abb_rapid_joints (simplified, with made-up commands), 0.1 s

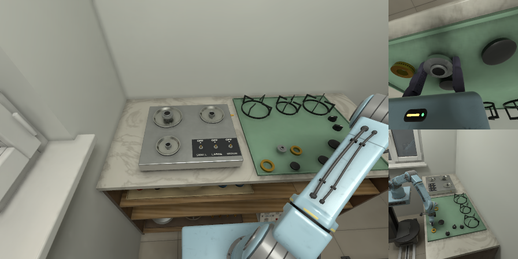R joints 49 56 -10 77 -5 57 -77, 421 -505 885, -1 1 -100, 0 100 1, 49. Torso joints 554. Base. Camera 20 180 1542, 68 -4 -73, -5 -100 0
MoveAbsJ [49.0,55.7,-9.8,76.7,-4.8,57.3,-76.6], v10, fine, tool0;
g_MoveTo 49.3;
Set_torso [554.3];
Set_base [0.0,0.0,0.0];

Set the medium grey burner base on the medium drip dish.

MoveAbsJ [48.2,54.0,-10.0,77.4,-5.3,58.5,-76.3], v100, fine, tool0;
g_MoveTo 39.7;
Set_base [0.0,-0.1,0.0];
